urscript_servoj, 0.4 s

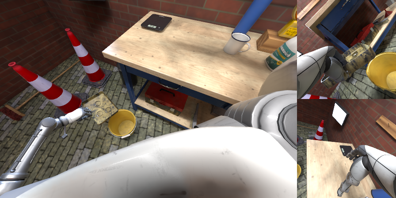R joints 102 88 -51 105 -83 98 -137, 481 -291 1206, 0 0 -100, 100 0 0, 104, tips 9 -10 133, 25 112 135, 7 113 135, -11 113 131. L joints 1 48 -18 100 96 -43 -77, 522 315 548, 34 -26 -91, -33 87 -37, 0, tips 17 -38 133, 24 -54 134, 7 -53 135, -12 -55 132. Torso joints 576. Camera 117 -21 1259, 48 -16 -86, -31 -95 0
servoj([1.7793, 1.5438, -0.8885, 1.8349, -1.4427, 1.7164, -2.3833]) # right
rq_move(0) # right
set_thumb([0.009, -0.010, 0.133]) # right
set_index([0.025, 0.112, 0.135]) # right
set_middle([0.007, 0.113, 0.135]) # right
set_ring([-0.011, 0.113, 0.131]) # right
servoj([0.0128, 0.8346, -0.3119, 1.7477, 1.6746, -0.7488, -1.3395]) # left
rq_move(255) # left
set_thumb([0.017, -0.038, 0.133]) # left
set_index([0.024, -0.054, 0.134]) # left
set_middle([0.007, -0.053, 0.135]) # left
set_ring([-0.012, -0.055, 0.132]) # left
set_torso([0.576])

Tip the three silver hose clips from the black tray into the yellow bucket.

servoj([0.0143, 0.8319, -0.3098, 1.7461, 1.6795, -0.7494, -1.3433]) # left
set_thumb([0.014, -0.055, 0.127]) # left
set_index([0.023, -0.046, 0.131]) # left
set_middle([0.006, -0.046, 0.131]) # left
set_ring([-0.011, -0.051, 0.130]) # left
